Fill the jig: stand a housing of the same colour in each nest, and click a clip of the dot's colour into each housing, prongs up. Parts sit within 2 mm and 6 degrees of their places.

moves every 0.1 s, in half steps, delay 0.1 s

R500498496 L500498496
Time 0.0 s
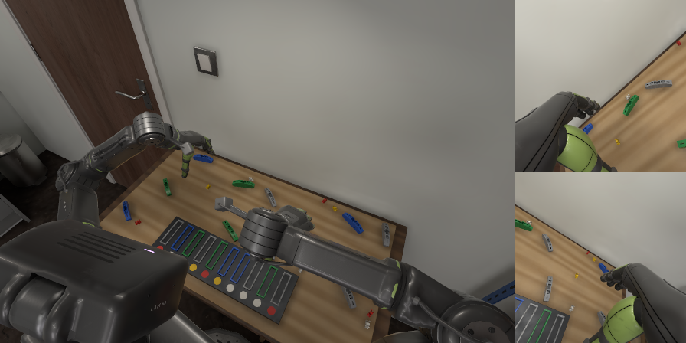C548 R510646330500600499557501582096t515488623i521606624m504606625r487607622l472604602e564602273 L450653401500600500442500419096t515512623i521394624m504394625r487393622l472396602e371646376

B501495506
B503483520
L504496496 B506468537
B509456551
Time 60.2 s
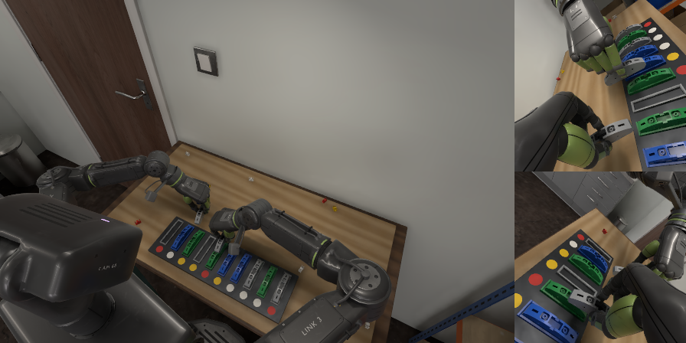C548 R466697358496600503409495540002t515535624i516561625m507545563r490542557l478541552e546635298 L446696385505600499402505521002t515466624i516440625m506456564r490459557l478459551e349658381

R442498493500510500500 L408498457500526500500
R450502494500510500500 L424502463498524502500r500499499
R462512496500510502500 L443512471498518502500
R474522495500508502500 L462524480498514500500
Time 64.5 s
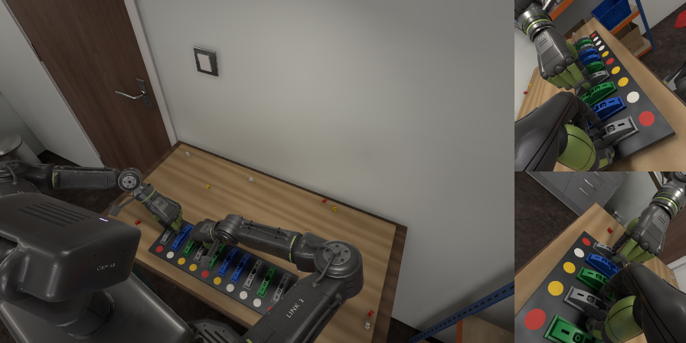C548 R452709357497600503412495548015t515525624i515568626m507544571r490541564l478539558e537636308 L422708375504600497410505543015t515474624i515432625m506457573r490459564l478460558e331638369

R500492498m499500502r500499501 L502490496
R500478498 L500478496
R502462498500502500500m500500502 L500464498500498500500r500501501l500501501
R514452500502510502500e509464489 L507452505500492500500
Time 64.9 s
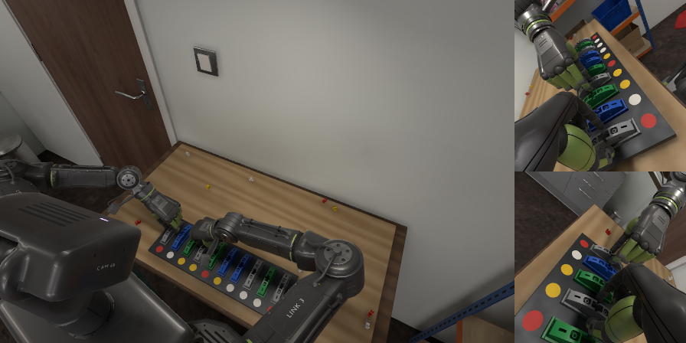C548 R452706357497600503412496548015t515526624i516568626m506544573r490540566l479539559e537635308 L422705375504600498410505542015t515474624i515432625m506457574r490459565l479460559e331637369

R528448505502520502500t500504500i500496500m500500501e514464482 L517450512500484500500t500496500i500504500
R543460513500530504500t500505499i500494498m500500499e521478472 L526462521500478500500
R554478516500536504500t500503500i500497499m499500500 L533478526500474500500
R562488519502538504500t500505499i500494499m500500499 L537488530502474500500t500496499i501506499m500499500l500500499
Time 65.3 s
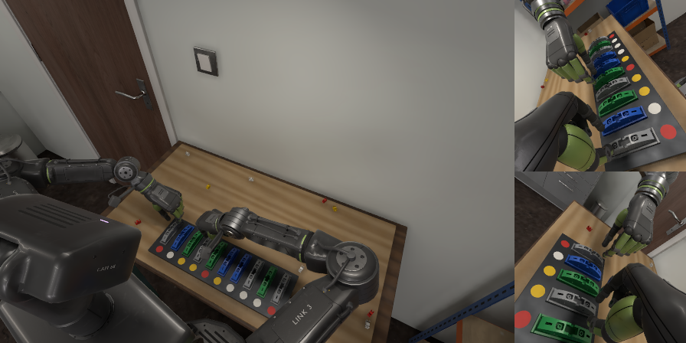C548 R459697359495600504422494563009t515529624i516563625m506544574r490540566l479539559e541629303 L426696379505600498405505530010t515471624i515435625m506457574r490460566l479461560e331636369

R566496520502538504500t500498500i499503500m500500501 L539496533502474500500t500501500i500501500l501500500e520530518
R568500520500538504500t500505499i500496499m500500499r500500499 L540498533500472500500t500495499i501506499m500500499r500500499l500500499
R566498522500538504500t500499501i500502501m500500501r500500501 L540498533500472500500t500501501i500498501m499500500r499500500l500499500
R566500522500538504500t500499501 L539500533502474500500
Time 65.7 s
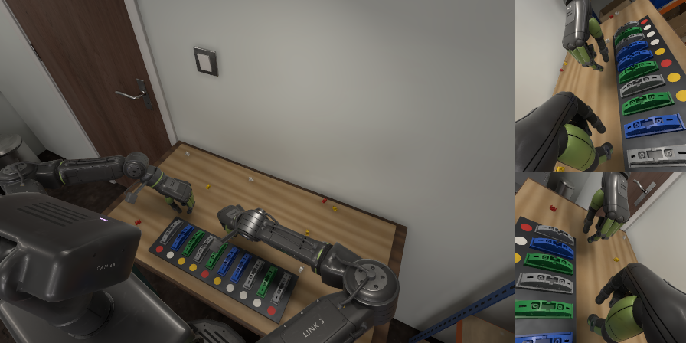C548 R474696364494600506444491582006t515532624i516561624m506544574r490540565l479539559e547630295 L435696387505600499401505510005t515468623i516440625m506456574r490460566l479461559e335643373

R566498520502538502500r500500501 L537498532502474500500m500500501r500500501l500500501
R566498520502538502500t500499500 L537498532502472500500i499498500
R566498520502538504500 L539496533502472500500
R566498520502538504500e508506483 L539496533502472498500
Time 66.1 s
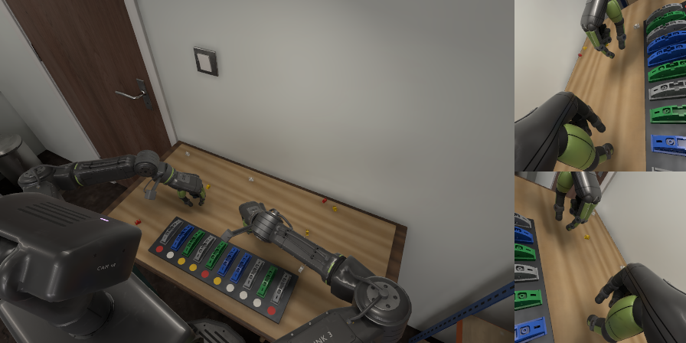C548 R488696370493599509471489595009t515530625i516564626m506544575r490540567l479539559e551634289 L443696394505600500401505489009t515470625i515437626m506456575r490460566l478461560e342652377

R566500520500538502500e506504487 L539498533502474498500e538528518
R564498521500538502500 L539498533500474500500e542524519
R566498522502538504500 L539498533500472500500
R566498520502538504500 L539500533502472500500
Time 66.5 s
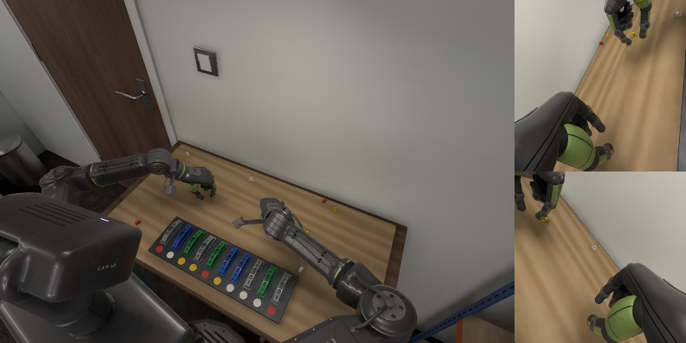C548 R503696375494599511500489599009t515530624i516564626m506544575r490540567l479539559e553636285 L452695402505600501405505469009t515470625i515436626m506456575r490460566l478461560e351658381

R566498520500538504500 L539498533502474500500
R566498522502538502500 L539496533502474500500
R564498521502538502500 L539496533502472500500
R564498519500536504500e495502511 L537498532502472500500
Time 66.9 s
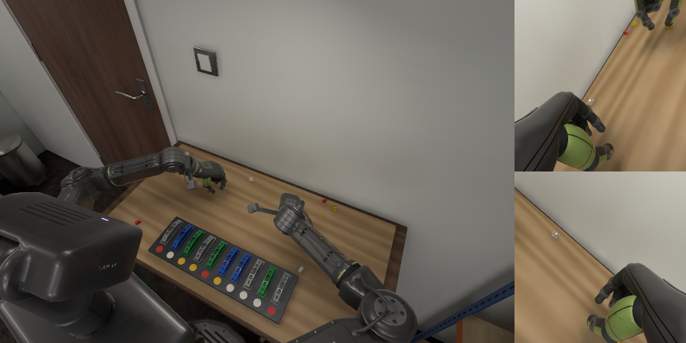C548 R517696380494599514529488595009t515530624i516564626m506544575r490540567l479539559e553638284 L461696410504600502414505450009t515470625i515436626m506456575r490460566l478461560e361664385

R564496519502536504500e494496513 L537498532502474500500
R564498519502538502500 L539498533502474500500
R566498522502538502500 L539496533502474500500
R564498521502538504500 L539496533500472500500
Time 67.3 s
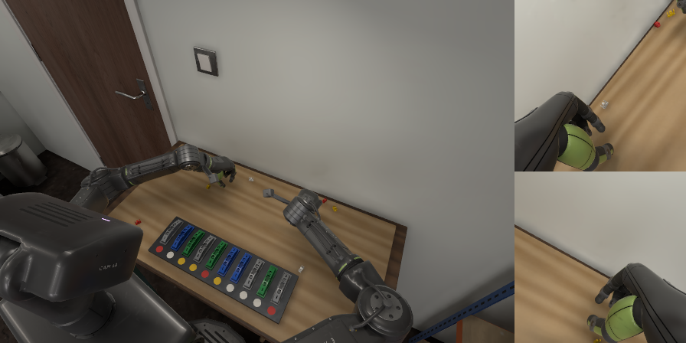C548 R532696386496599516555489583009t515530624i516564626m506544575r490540567l479539559e552639286 L469696418504600503426505433009t515470625i515436626m506456575r490460566l478461560e373667387

R564498519500538504500 L539498533500472500500
R564498521500538504500 L537498532502474498500
R564498521502538502500 L537498532502474498500
R564498519502538502500 L536498534502472500500
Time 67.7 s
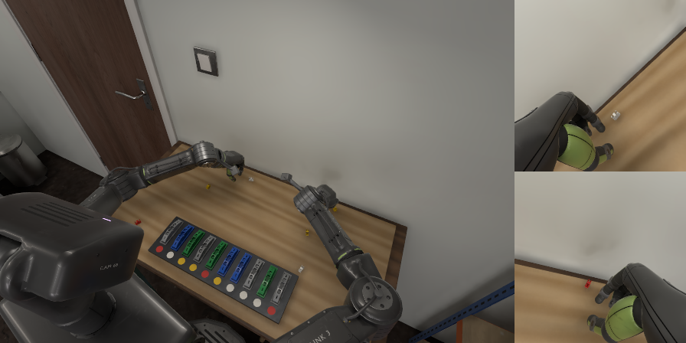C548 R547696391497599517577492564009t515530624i516564626m506544575r490540567l479539559e549640291 L477696425503600504441505419009t515470625i515436626m506456575r490460566l478461560e386669389

R564498519502538502500e475500541 L539496533502472500500
R560498519500538502500e471496541 L537496530502474500500
R554500518502538502500 L531500528502474500500
R541514513502534504500 L524514523500476500500
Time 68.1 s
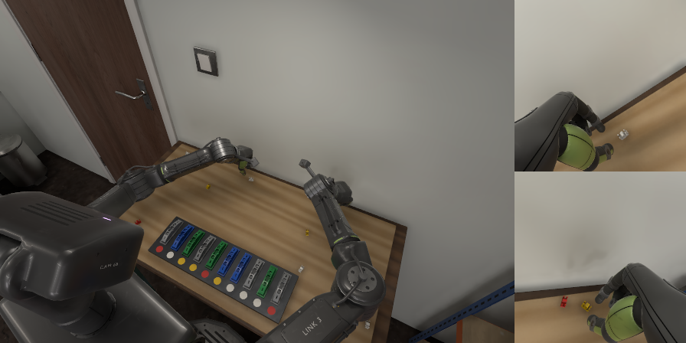C548 R561696396500598518592493539009t515530624i516564626m506544575r490540567l479539559e544640299 L486696433502600504459505409009t515470625i515436626m506456575r490460566l478461560e400668389

R531526510500526502500 L518524516500482498500
R520544504500516500500 L511544507502488498500e519508492
R508550501500508500500 L504552502502494500500
R502534498500504500500 L500532500
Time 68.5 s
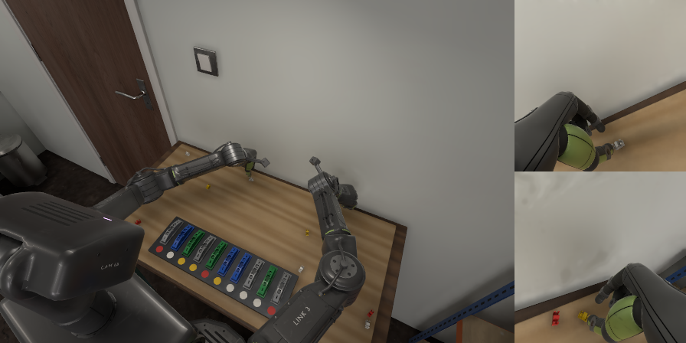C548 R567704398501598518597495522009t515530624i516564626m506544575r490540567l479539559e538644306 L489704436502600505471505405009t515470625i515436626m506456575r490460566l478461560e407669387

L500508498
hold
hold
L498498498
